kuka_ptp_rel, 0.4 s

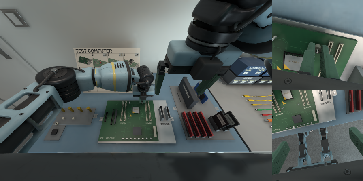R joints 120 29 -59 121 -67 115 -82, 345 -120 333, 0 0 -100, 0 -100 0, 110. L joints 107 4 -98 78 -95 80 -105, 497 -38 44, 0 0 -100, 0 -100 0, 12. Torso joints 427. Base. Head 0 50. Camera 180 0 526, 64 0 -77, 0 -100 0

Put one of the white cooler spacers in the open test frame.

L: PTP_REL {A1 -0.83, A2 -0.21, A3 -0.52, A4 -0.65, A5 -0.59, A6 -0.76, A7 -0.25}
L: GRIP(0.0)
